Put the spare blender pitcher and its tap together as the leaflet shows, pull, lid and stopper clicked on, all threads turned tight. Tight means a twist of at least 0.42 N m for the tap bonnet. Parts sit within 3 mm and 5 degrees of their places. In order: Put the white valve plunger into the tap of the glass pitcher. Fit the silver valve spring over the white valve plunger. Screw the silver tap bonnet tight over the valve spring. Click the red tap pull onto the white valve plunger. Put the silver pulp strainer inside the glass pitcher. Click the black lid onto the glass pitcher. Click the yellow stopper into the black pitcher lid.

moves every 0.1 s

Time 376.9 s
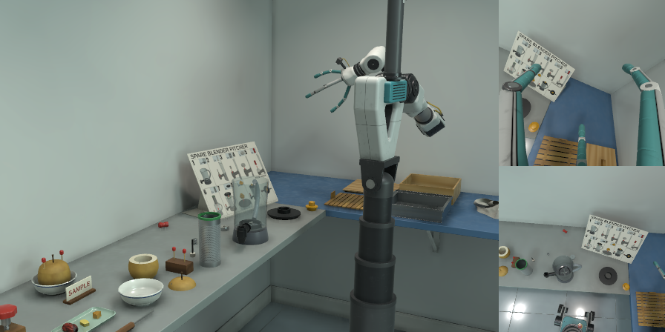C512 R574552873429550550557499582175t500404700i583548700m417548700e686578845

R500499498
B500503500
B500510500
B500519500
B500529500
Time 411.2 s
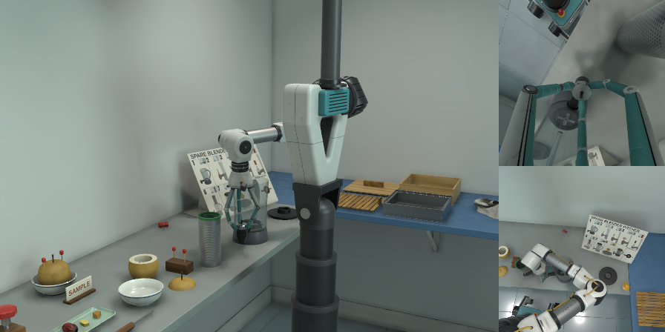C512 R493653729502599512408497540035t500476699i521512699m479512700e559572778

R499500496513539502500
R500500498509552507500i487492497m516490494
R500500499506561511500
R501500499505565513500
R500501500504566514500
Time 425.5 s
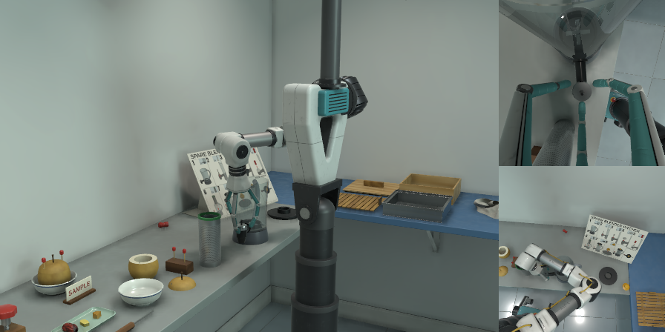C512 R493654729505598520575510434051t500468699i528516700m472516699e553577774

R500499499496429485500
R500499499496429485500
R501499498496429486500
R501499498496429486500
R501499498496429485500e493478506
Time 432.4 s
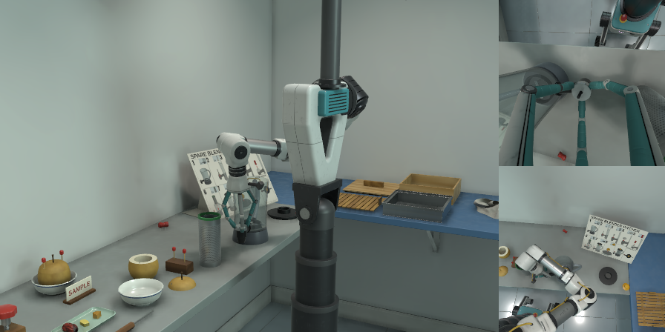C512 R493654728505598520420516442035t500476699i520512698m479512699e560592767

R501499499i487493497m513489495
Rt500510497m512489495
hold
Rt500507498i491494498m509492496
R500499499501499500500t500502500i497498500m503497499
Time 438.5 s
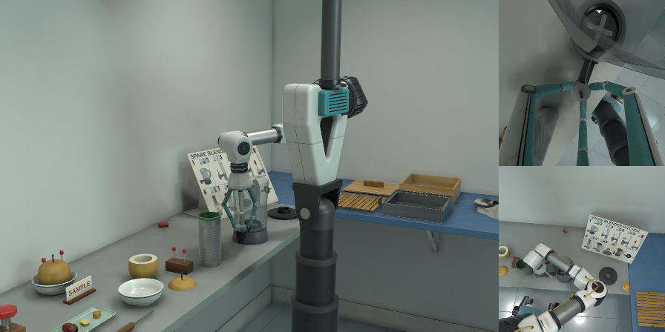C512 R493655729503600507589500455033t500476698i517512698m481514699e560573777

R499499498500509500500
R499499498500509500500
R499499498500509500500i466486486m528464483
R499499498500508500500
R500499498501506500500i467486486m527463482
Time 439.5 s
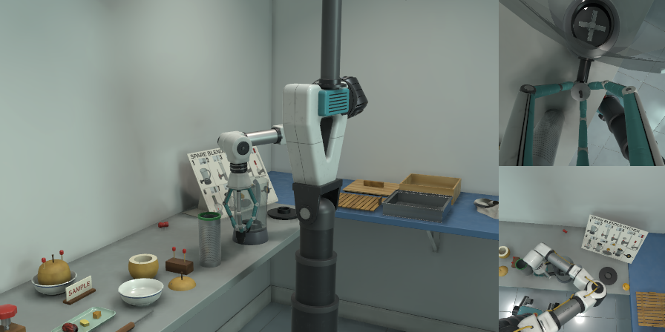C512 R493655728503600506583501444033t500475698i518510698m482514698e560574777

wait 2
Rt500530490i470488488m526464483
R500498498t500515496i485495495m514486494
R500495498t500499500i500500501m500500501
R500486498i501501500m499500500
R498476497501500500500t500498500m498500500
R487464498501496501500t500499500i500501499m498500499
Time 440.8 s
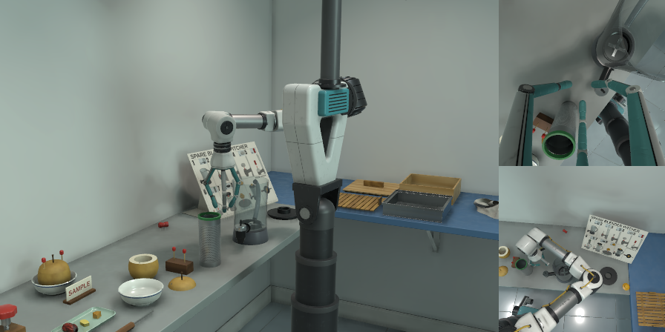C512 R474636733500599511593504463045t500471699i525514699m475515699e546566777

R439498542506476502500
R443509548507475502500
R449519552508474502500
R453525554509474501500
R456530555509474501500
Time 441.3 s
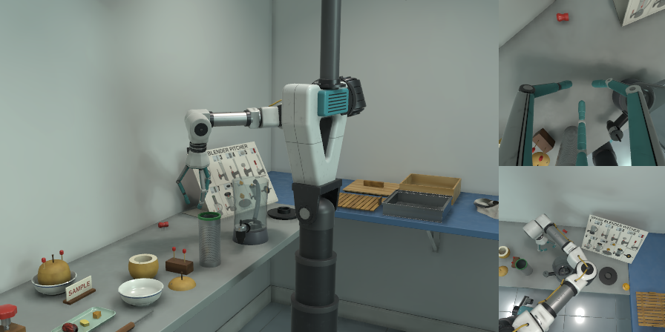C512 R450640753493598519600508498047t500471700i526515700m474515700e536563774

R458534555510474500500
R458536554510475500500
R457537552510476500500
R453536550509477500500
R451534547509478499500
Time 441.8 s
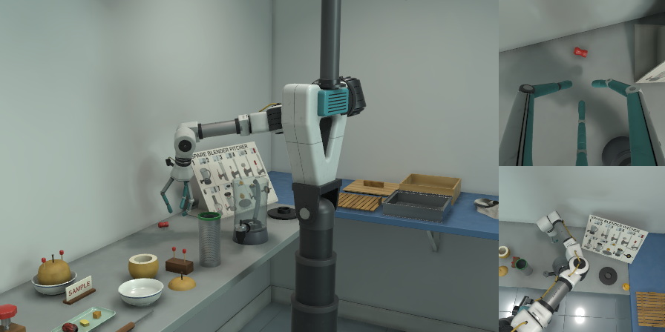C512 R430655776486595527594504534047t500471700i526515700m474515700e527566768

R452531541508481499500
R458526532507485500500
R472516519505491501500
R487508509
R497502502
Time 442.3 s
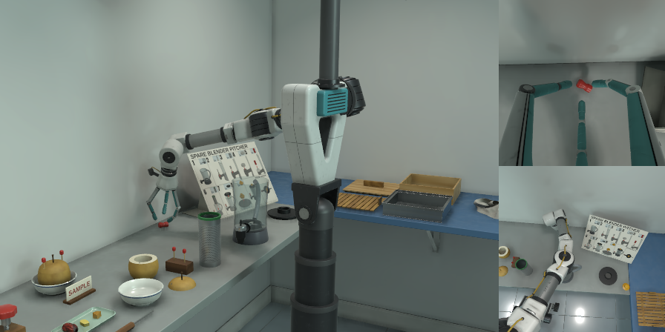C512 R414664789481593532586500552047t500471700i526515700m474515700e513569757

hold
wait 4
R501498498
hold
R501498498
hold
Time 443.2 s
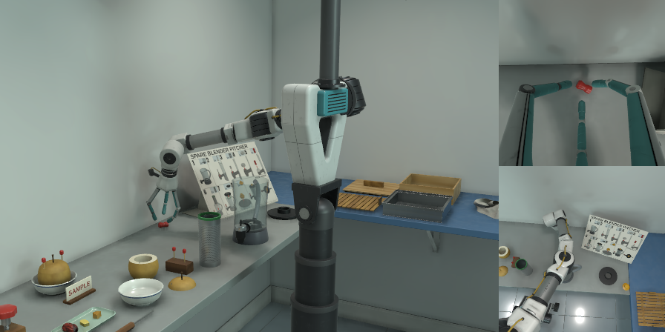C512 R414665789480593532585500552047t500471700i526515700m474515700e513569757

hold
R499505498t500505500i495497500m505497500
R496511499
R495516500t500505500i495497500m505497500
R495516502i497498499m503499499
R497514503t500506499i492495498m508496498
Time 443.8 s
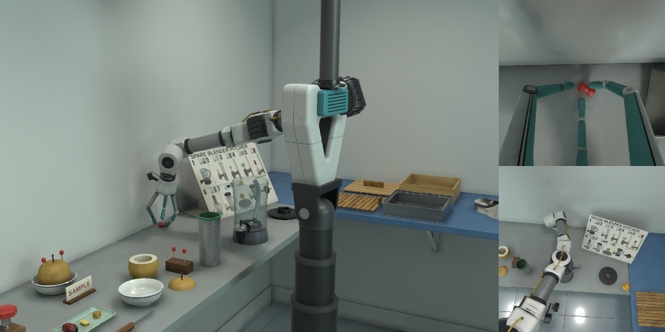C512 R413669790481593532585500552034t500476700i520512700m480511700e510571753

R499510503t500501500i498499500m502499500
R500506501t500505499i494497499m506496499
Rt500499500i503501501m497501501
hold
Rt500498501i503502501
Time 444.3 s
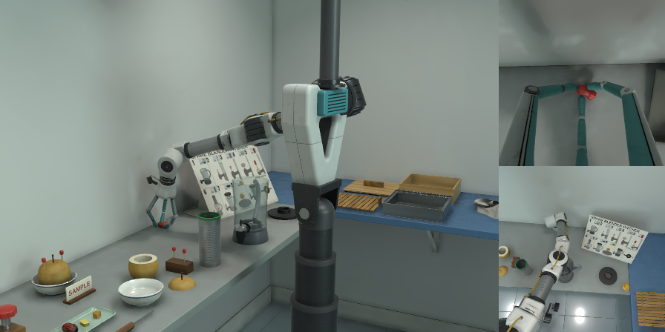C512 R412673791480593532585500552027t500479699i517510699m483509699e509573751

hold
hold
Rm498501501
Rm498502501
R500498499t500506500i496497500m503498501
R499498500m504498500
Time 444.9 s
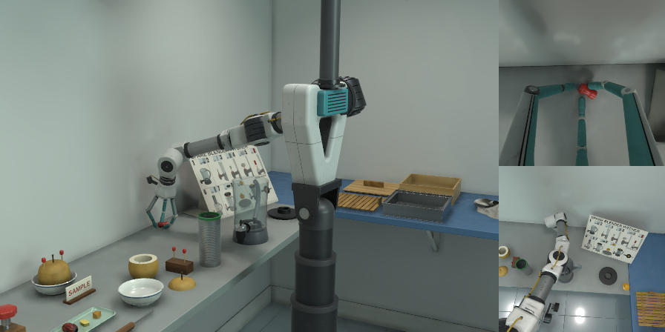C512 R412673791480593532585500552028t500480700i518510700m483510699e508573751

R499498501t500506500i496497500
Rt500506500i501500500m505497500
Rt500506500i501501500
Rt500502499i498499499m501499499
Rt500504498i491495498m506496497
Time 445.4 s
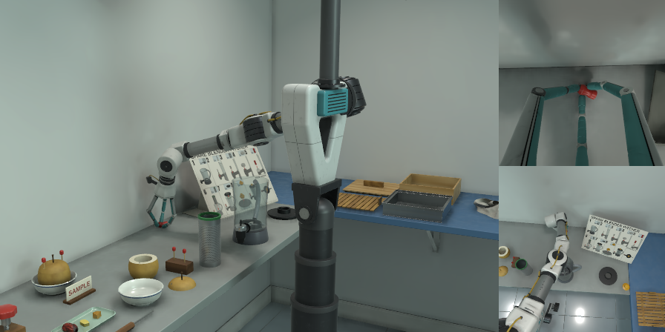C512 R411673792480593532585500552018t500488700i516509700m487508700e508573750

Rt500508496i486492495m511493494
Rm512493495
Rt500507498i491495497m510495497
R501495499t500506498
R501488499
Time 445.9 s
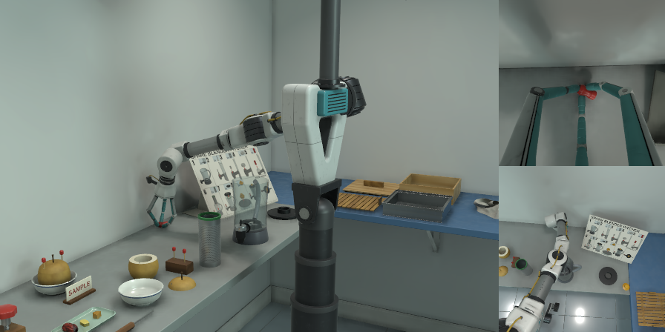C512 R411672792480593532585500552016t500488699i514508699m488507699e508573750

R504479497498497502500
R513469492492492506500
R523462488485488510500
R533456483477484515500t500507498i489495496m511493496
R538452479471482518500t500508497i487494495m512493495
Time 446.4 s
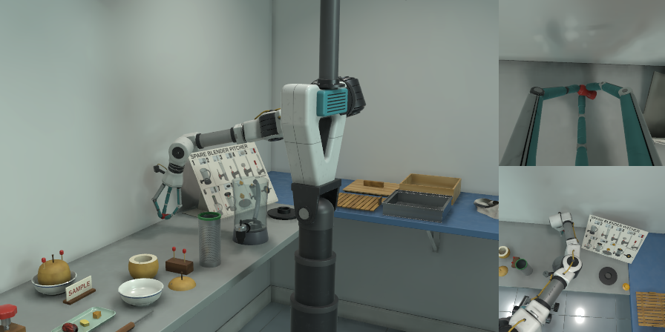C512 R416661788469594516578515560015t500488699i514508699m488507699e526571765

R540451476467482519500t500509497i486493495m514492494
R538451476465483519500
R535454475464486517500
R533457474465490515500
R531459472466495513500
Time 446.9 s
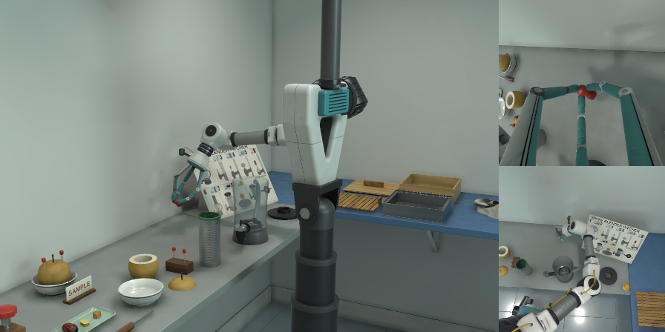C512 R431641775450579465556561556015t500489699i514508699m488506699e553578774

R531461471469499511500
R530463469472503510500
R530465468475507508500
R531466465479512507500
R531466463482516507500
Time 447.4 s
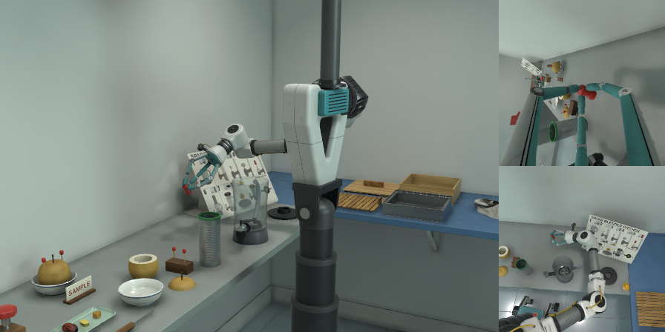C512 R443625761438552442548584524015t500489699i514508699m488506699e573585773

R532467461486520507500
R533469458490524507500
R534471455495528508500
R534474453498529509500
R527480461500524508500
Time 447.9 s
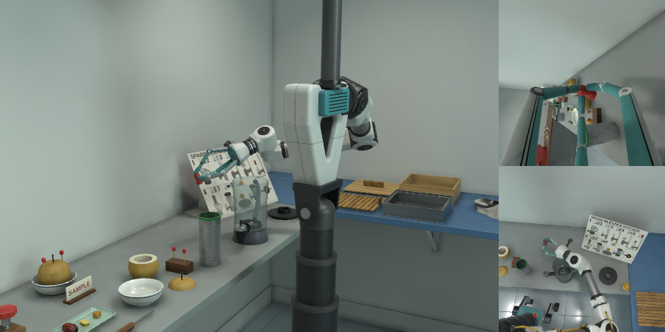C512 R456612746415538463543590497015t500489699i514508699m488506699e606578770

R518487472500516507500
R510493481501511505500
R508496485501508504500t499505499i491494497m511495496
R507494482502507504500t499505499
R507495482502507504500t499505498e497470511
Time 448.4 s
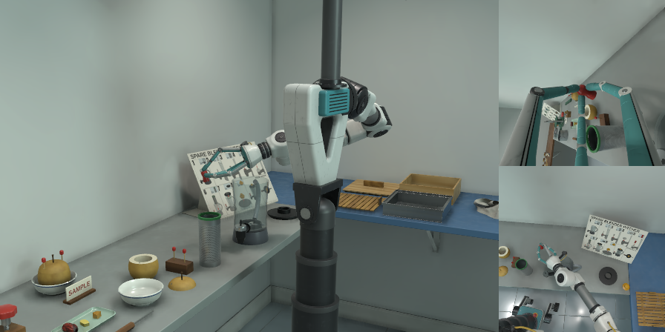C512 R462609739407532480534594490015t500488699i514508699m488506699e614566772

R508495484502508503500t499506498i491495497m510495496e495472510
R508497485502509503500e497485505
R513501483503512503500
R523510476506518507500e502521493
R533520471509525511500e499545486
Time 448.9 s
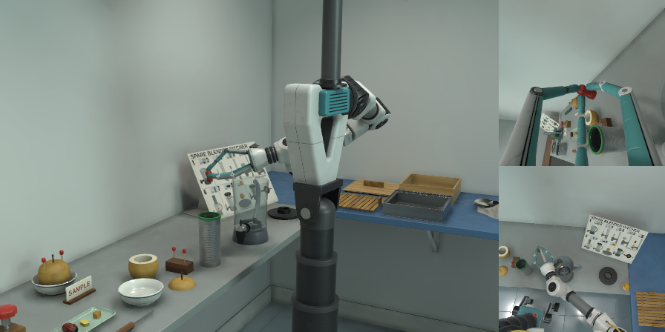C512 R467609734404526496527596490015t500488699i514508699m488506699e612562774

R541533472512529514500t499507498i489495496m511494496
R544541477514530515500t499508497i487494495m513493495
R545548484512524512500t499510497i486493495m514493495
R544552490508515508500t499509497
R540549496t499507498i489494496m512494495
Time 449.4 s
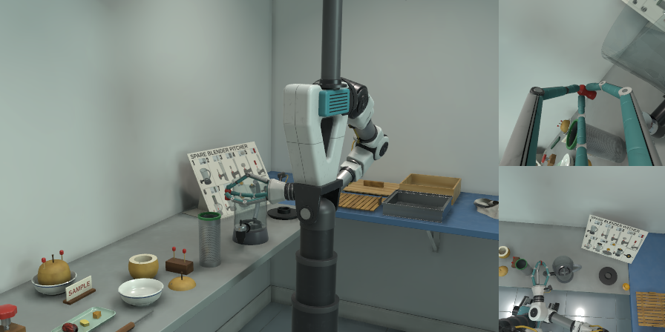C512 R485625728406507533507600499015t500488699i514508699m488506699e610588763

R533545500t499505498i491495497m510495496
R522531501t499506498
R511517500t499506498
Rt499506498
hold
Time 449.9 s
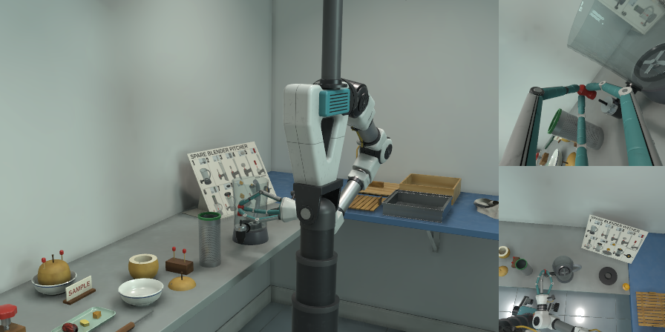C512 R494637728406505535506600500015t500488699i514508699m488506699e613590760

hold
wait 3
R499499500
hold
hold
hold
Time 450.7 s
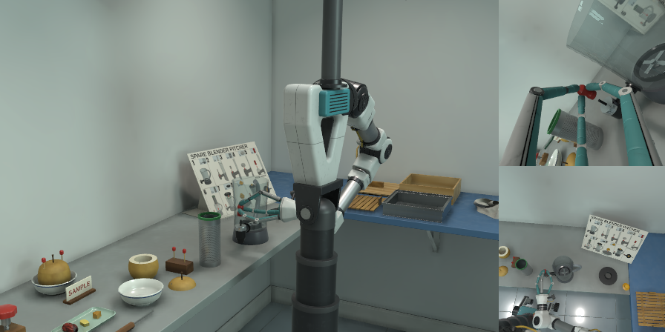C512 R493638729406505535506600500015t500488699i514508699m488506699e613590760

hold
R500500497499500499500
R501501496496500497500
R501503496
R501504497
R500506498
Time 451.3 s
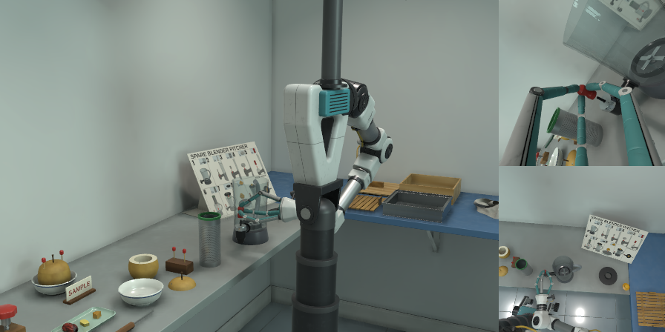C512 R494639728407509535509600497015t500488699i514508699m488506699e613589760

R500506498
R499506499
R500506499
R500506499
R500506499
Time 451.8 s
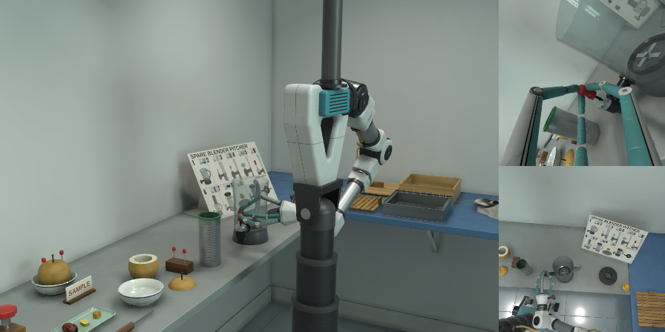C512 R494642728407509535509600497015t500488699i514508699m488506699e613591760

hold
hold
R500500498
hold
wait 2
R500502500t499508498i488494496m513493495e498497503
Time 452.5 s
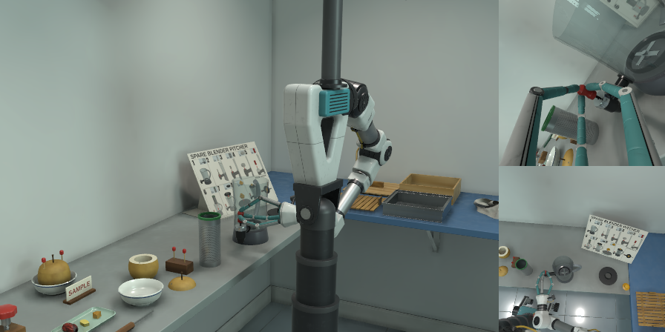C512 R494643728407509535509600497015t500488699i514508699m488506699e612591759

R500505501t499513496i481490492m519489492
R500507502t499515494i478488490m522488490
R501508502t499518493i477488490m523488489
R501509502499500499500t499522491i475488489m526488488
R501511503t499526490i473488488m528489487
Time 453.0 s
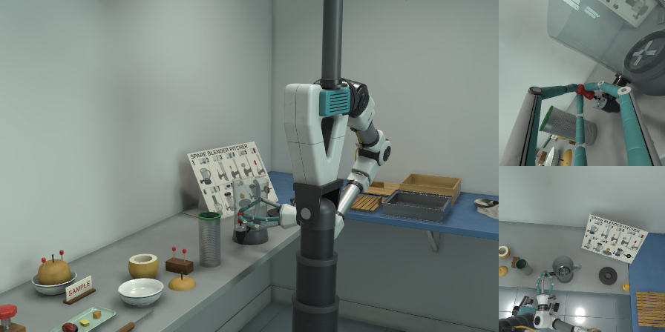C512 R494645729407508535508600497014t500485699i512505698m488502698e611592760

R501512503t499526490i472488488m530489487
R502514503t499527490i473489488m530490487
Rt500528489i471487487m529490487
hold
R501506501
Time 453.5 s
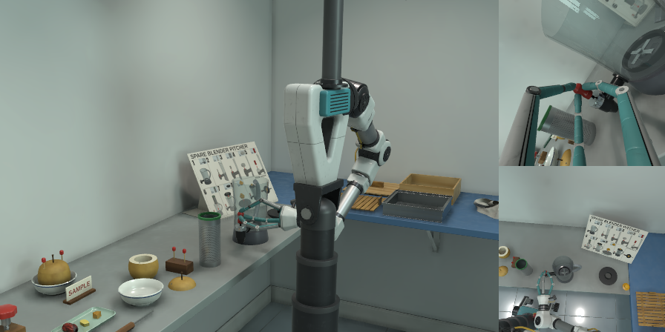C512 R494646729406507535507600497016t500480700i511500698m487497697e611592759

R500501500
R499497498
R499495497
R499495497t500529490i471488486m530490487
hold
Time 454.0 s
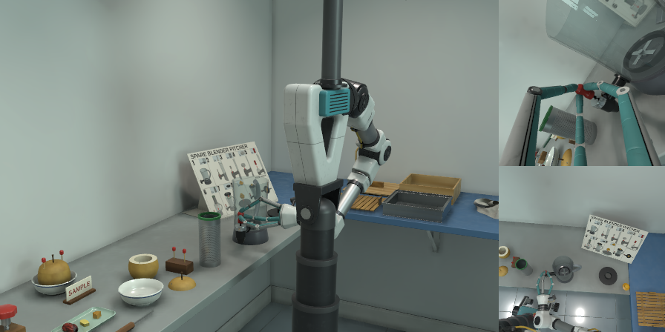C512 R494645729407509535509600496014t500485699i512504699m488502698e612591760

Rt500524491i471485485m530486485
hold
R500500498
Ri469483485m530485485
Rt500512496i484491493m516492493
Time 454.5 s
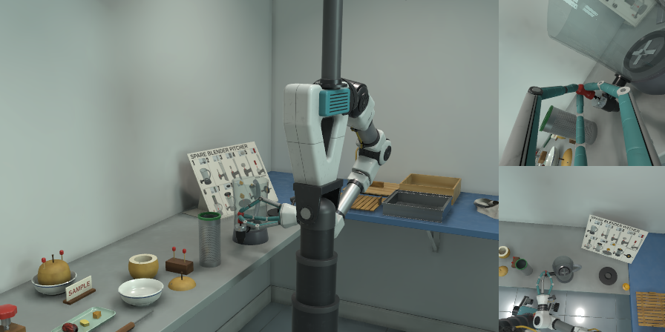C512 R494644728407510535509600496014t500486699i513505699m488502698e612591760

R501499498t500501500i499500500m500500501
R508498495t500499500i501501500m499501500
R520496491t500499500i501501500m499501500
R527491485493496498500t500498499i501501499m499501499
R525485479480487493500t500497500i502501500m498501500
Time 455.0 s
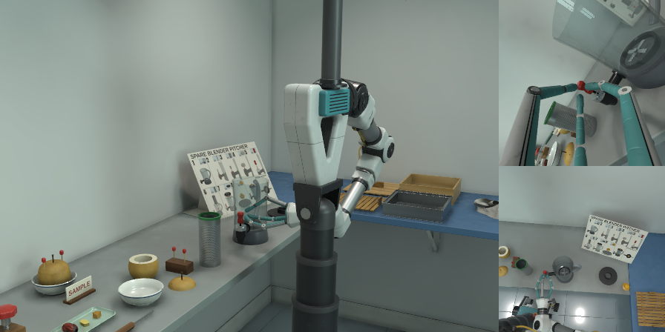C512 R500643725406512532510599492019t500483699i514506699m486504698e615589760

R514481477469480489500t500491500i508505500m492506500
R500479477464475485500t500486501i512509501m488510501
R488480479466474483500t500483501i515511501m484513501
R481480481469474481500t500482501i515511501m484512501
R477483485474476479500t500483500i516510500m484511500
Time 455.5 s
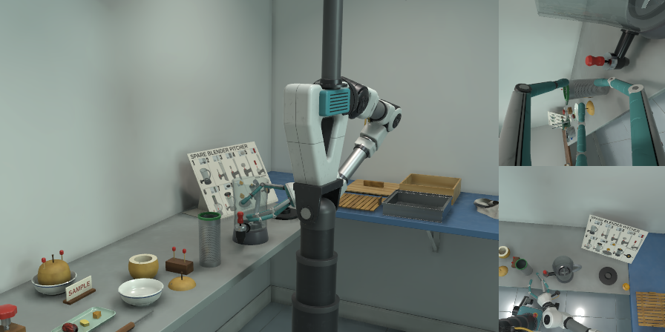C512 R498637713409539486541581457065t500460700i533519700m467519700e621562769

R474484486479479477500t500486500i513508500m487508500
R475485486485482478500e484487512
R479487487492488480500e477493514
R481490489497493483500
R482493492499496484500
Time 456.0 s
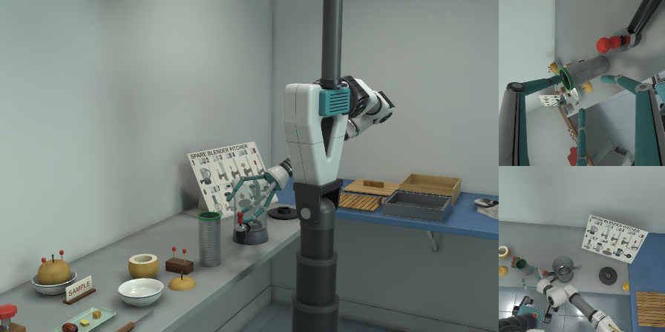C512 R491633708428557461569558456088t500449700i543525700m457525699e616555774

R480493492500498482500
R478491488502499477500
R473488484505502471500
R468487484509507467500
R465486485512513465500e378517511
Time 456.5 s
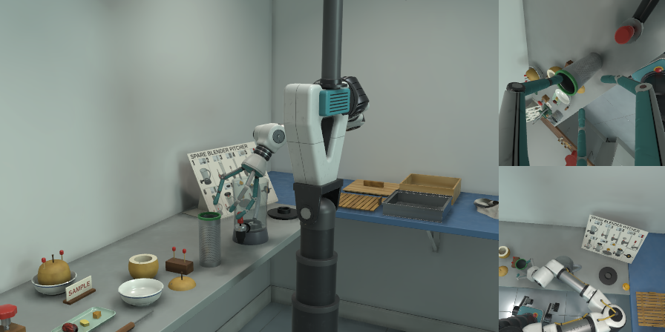C512 R482631703453581466584531456088t500449700i543525700m457525699e591563780

R464487485515518464500e362506500
R463488484517522463500e354497484
R461490482518526462500
R462492483517525466500
R475494487513518477500
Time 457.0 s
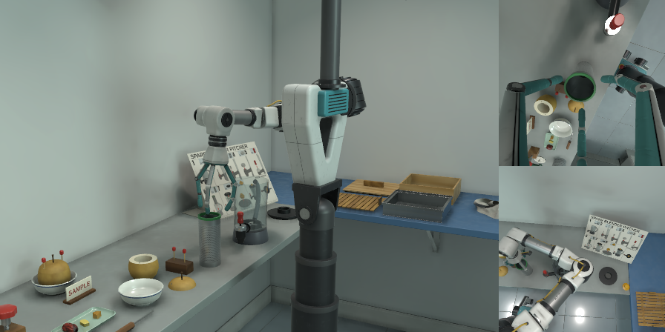C512 R468629699495600496574501433088t500449700i543525700m457525699e532564772

hold
hold
hold
R501499500
hold
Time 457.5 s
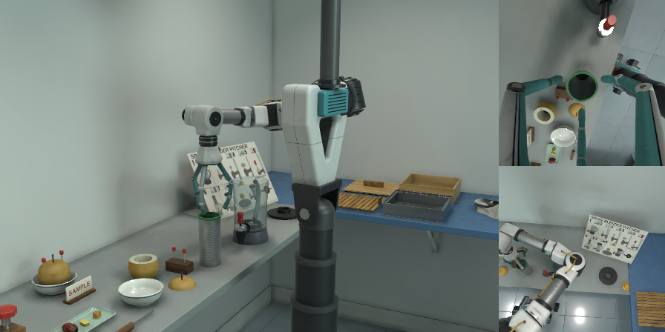C512 R467628699500600500571500430088t500449700i543525700m457525699e523562767

R499502497500500500500
R500507497
R501512497
R501515498
R501514498
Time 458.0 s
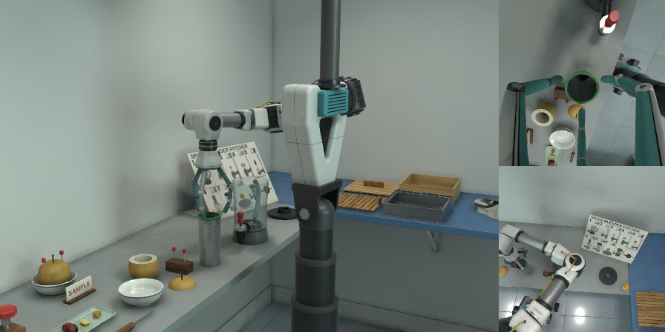C512 R467632698500600500571500430088t500449700i543525700m457525699e523564767

R500512499
R500508499
hold
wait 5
R501499498
hold
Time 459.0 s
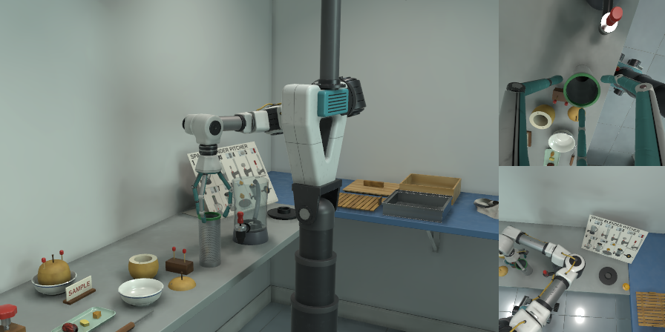C512 R467635698500600500571500430088t500449700i543525700m457525699e524566766

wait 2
Rt500504500i497498500m503498500
Rt500505500i496497500m504498500
Ri496497500m504498500
Rt500505500i496497500m504498500
Rt500505500i495498500m504498500
